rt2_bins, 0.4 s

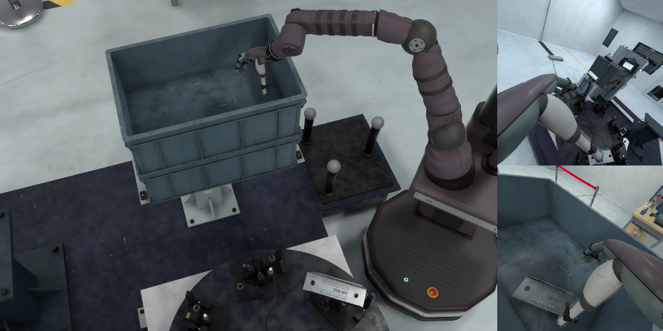R 181 -837 420, 27 -7 -96, -37 -93 -4, 114, tips 15 -25 137, 21 110 141, 4 110 141, -12 110 136, -28 110 119. L 491 76 481, 29 -85 -44, -94 -33 3, 114, tips 15 24 137, 21 -109 141, 4 -109 141, -13 -110 136, -28 -111 118. Camera 1152 -286 1728, -44 -26 -86, -48 88 -2

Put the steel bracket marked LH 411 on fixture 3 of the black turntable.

0 142 116 67 129 129 132 0 128 128 128 128 128 128 128 128 128 128 128 128 128 128 128 128 128 128 128 128 128 0 128 128 128 128 128 128 128 128 128 128 128 128 128 128 128
